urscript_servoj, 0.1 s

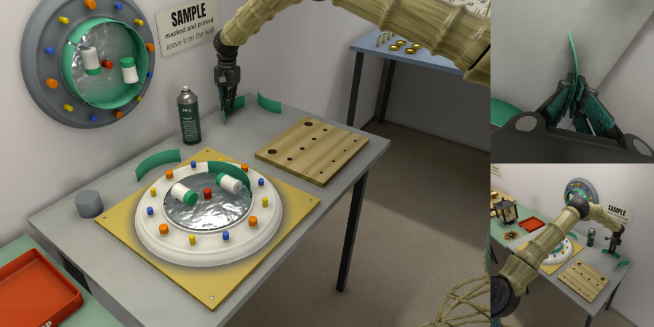R joints 114 25 -32 63 27 -51 59, 779 -770 23, 4 -1 -100, 93 -37 4, 4. Torso joints 630. Base. Camera 577 494 691, 9 -80 -59, -100 -9 -3
servoj([1.9850, 0.4414, -0.5625, 1.0916, 0.4734, -0.8932, 1.0330])
rq_move(247)
set_torso([0.630])
set_base([0.000, 0.000, 0.0000])

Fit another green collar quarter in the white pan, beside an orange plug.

servoj([1.9889, 0.4413, -0.5642, 1.0932, 0.4725, -0.8945, 1.0324])
rq_move(255)
set_base([0.000, 0.000, 0.0003])
